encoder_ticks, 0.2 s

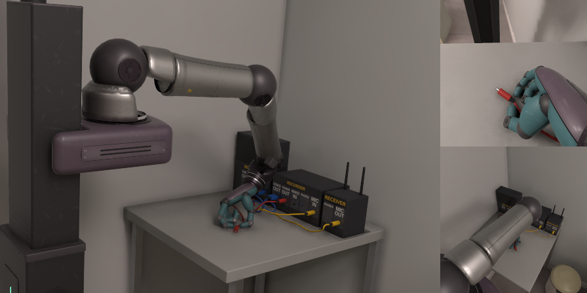R joints 4 96 38 50 143 -89 65, 470 71 -3, -21 -45 -87, -89 45 -2, 7, tips 17 31 107, 18 63 108, 6 43 74, -10 40 66, -22 39 59. Torso joints 830. Base. Camera -484 -1042 556, 60 77 -22, 79 -60 7
2098,3143,2484,2621,3679,1031,2790,7,17,31,107,18,63,108,6,43,74,-10,40,66,-22,39,59,830,0,0,2048

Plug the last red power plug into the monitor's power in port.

2097,3144,2484,2620,3678,1032,2789,2,17,36,107,18,58,108,6,43,75,-10,40,67,-21,39,59,830,0,0,2048
